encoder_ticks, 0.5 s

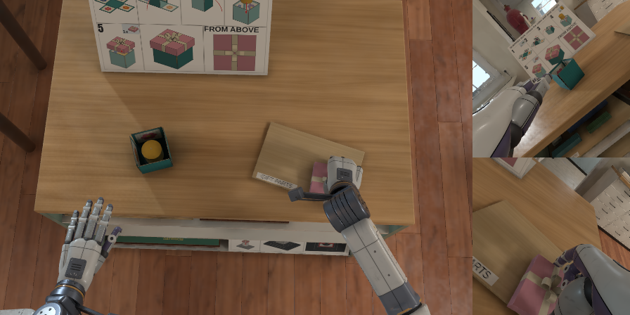R joints 92 60 -88 90 66 -66 45, 650 -366 750, 0 0 -100, 99 -17 0, 55, tips 15 -2 124, 15 93 125, 6 44 68, -10 40 61, -21 39 55. L joints 63 51 -55 143 34 -92 66, 478 145 796, 37 -5 -93, -92 14 -37, 29, tips 56 -104 74, 27 -143 97, 5 -153 101, -17 -145 97, -40 -121 87. Torso joints 413. Base. Camera 330 -146 2023, 28 0 -96, 2 -100 1
3098,2726,1048,3073,2801,1294,2557,55,15,-2,124,15,93,125,6,44,68,-10,40,61,-21,39,55,2764,2634,1427,3678,2430,1007,2798,29,56,-104,74,27,-143,97,5,-153,101,-17,-145,97,-40,-121,87,413,0,0,2048

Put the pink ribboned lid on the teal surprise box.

3127,2691,1067,3070,2818,1249,2552,41,15,5,125,16,87,126,6,44,66,-10,41,59,-21,40,54,2764,2635,1427,3678,2431,1008,2798,29,56,-104,75,27,-143,97,4,-154,101,-17,-145,97,-41,-124,84,413,0,0,2048
